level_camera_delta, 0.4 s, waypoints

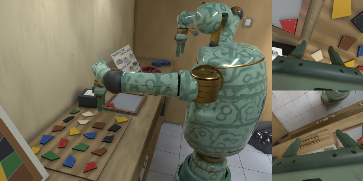R 296 274 1267, 0 100 0, -43 0 -90, 110. L -167 519 958, -1 100 0, -9 0 -100, 70. Base. Camera 585, 2 40 92, 100 -4 0

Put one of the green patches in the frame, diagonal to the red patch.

R500500500500500500500 L440499361500470500499
